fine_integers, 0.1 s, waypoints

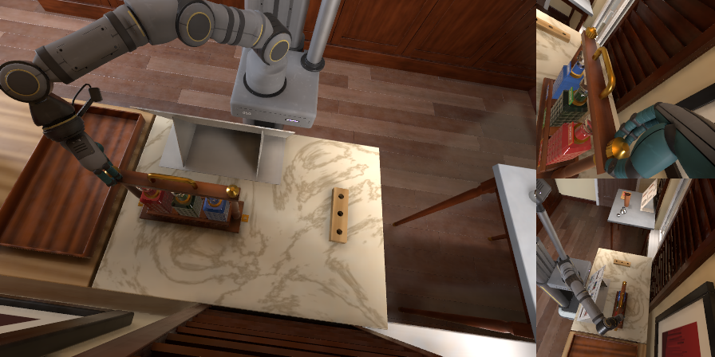R 515 -295 256, 0 0 -100, 75 66 0, 24, tips 12 18 104, 20 54 106, 5 55 105. Base. Camera 705 44 802, -39 2 -92, -13 99 8
51517,-29470,25554,12979,28607,24,2363,1232,1824,10435,2038,5386,10594,507,5510,10549,0,0,0

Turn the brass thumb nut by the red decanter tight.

51454,-29534,25567,14942,27631,27,673,1432,3324,10135,1938,4886,10394,507,5110,10349,87,4,0
